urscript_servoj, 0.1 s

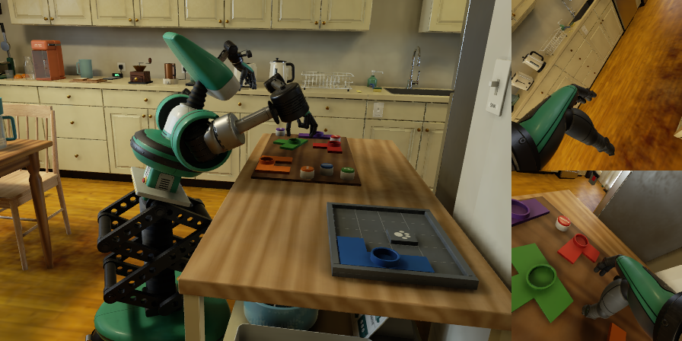R joints 141 28 -94 108 81 -101 100, 537 -47 943, 1 -2 -100, 91 -42 2, 72, tips 15 3 124, 24 90 126, 6 90 126, -10 40 66, -22 39 60. L joints 112 76 -41 91 65 -109 29, 510 510 1058, 0 0 -100, -87 -49 0, 96, tips 15 12 123, 21 -106 124, 4 -106 125, -12 -107 122, -28 -104 102. Torso joints 88. Base. Camera -161 -1382 1284, 34 89 -32, 94 -35 2
servoj([2.4530, 0.4817, -1.6393, 1.8790, 1.4092, -1.7588, 1.7435]) # right
rq_move(64) # right
set_thumb([0.015, 0.003, 0.124]) # right
set_index([0.024, 0.090, 0.126]) # right
set_middle([0.006, 0.090, 0.126]) # right
set_ring([-0.010, 0.040, 0.066]) # right
set_little([-0.022, 0.039, 0.060]) # right
servoj([1.9493, 1.3284, -0.7196, 1.5870, 1.1288, -1.9084, 0.5032]) # left
rq_move(0) # left
set_thumb([0.015, 0.012, 0.123]) # left
set_index([0.021, -0.106, 0.124]) # left
set_middle([0.004, -0.106, 0.125]) # left
set_ring([-0.012, -0.107, 0.122]) # left
set_little([-0.028, -0.104, 0.102]) # left
set_torso([0.088])
set_base([0.000, 0.000, 0.0000])

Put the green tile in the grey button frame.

servoj([2.4197, 0.3272, -1.6223, 1.7372, 1.3843, -1.7286, 1.7213]) # right
rq_move(62) # right
set_thumb([0.016, 0.003, 0.124]) # right
set_ring([-0.010, 0.041, 0.066]) # right
servoj([1.9488, 1.3288, -0.7195, 1.5869, 1.1300, -1.9082, 0.5035]) # left
set_base([0.000, 0.000, 0.0001])
